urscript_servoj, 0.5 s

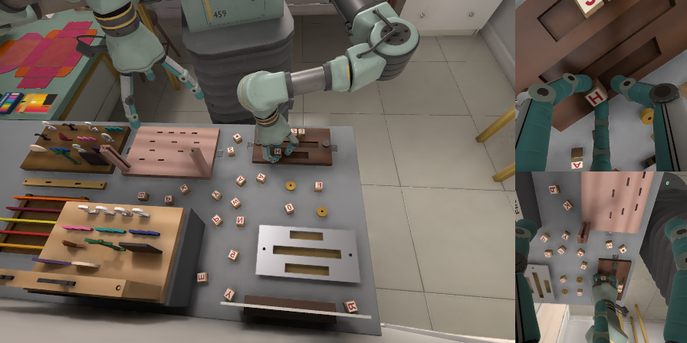R joints 108 47 -82 123 -111 124 76, 380 -201 280, 0 0 -100, -77 64 0, 142, tips 0 -82 147, 71 41 147, -71 41 147. L joints 81 15 -98 109 -143 116 128, 417 55 34, 5 20 -98, 30 93 21, 26, tips 0 21 147, 18 -10 147, -18 -10 146. Torso joints 346. Base. Camera 812 -42 640, -49 3 -87, 18 98 -7
servoj([1.8875, 0.8167, -1.4395, 2.1529, -1.9445, 2.1668, 1.3275]) # right
rq_move(0) # right
set_thumb([0.000, -0.082, 0.147]) # right
set_index([0.071, 0.041, 0.147]) # right
set_middle([-0.071, 0.041, 0.147]) # right
servoj([1.4093, 0.2679, -1.7175, 1.9025, -2.4979, 2.0282, 2.2415]) # left
rq_move(209) # left
set_thumb([0.000, 0.021, 0.147]) # left
set_index([0.018, -0.010, 0.147]) # left
set_middle([-0.018, -0.010, 0.146]) # left
set_torso([0.346])
set_base([0.000, 0.000, 0.0000])

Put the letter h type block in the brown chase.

servoj([1.4259, 0.2800, -1.7108, 1.9147, -2.4855, 2.0364, 2.2334]) # left
rq_move(186) # left
set_thumb([0.000, 0.028, 0.147]) # left
set_index([0.022, -0.015, 0.145]) # left
set_middle([-0.023, -0.014, 0.146]) # left
set_base([0.000, 0.000, 0.0001])
